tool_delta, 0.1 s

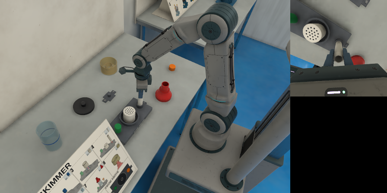R 25 854 729, -1 100 0, -5 0 100, 24. Base. Camera 1739, 4 77 64, 100 -6 0

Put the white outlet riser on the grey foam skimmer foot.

R500500505500500500491 B500500500
